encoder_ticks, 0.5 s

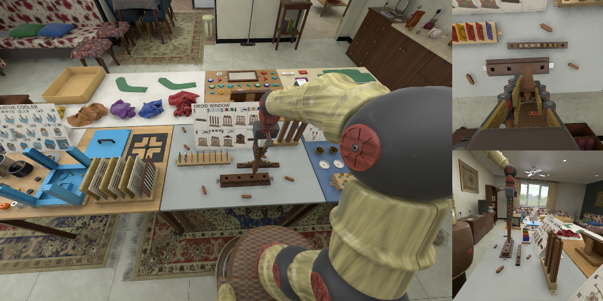R joints -6 -3 27 107 0 50 2, 454 46 274, 1 -1 -100, 7 -100 1, 23. Torso joints 230. Base. Camera 0 195 915, 58 1 -81, 1 -100 0
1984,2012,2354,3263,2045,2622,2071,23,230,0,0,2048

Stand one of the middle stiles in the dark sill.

1978,2008,2368,3281,2053,2599,2072,0,230,0,0,2048
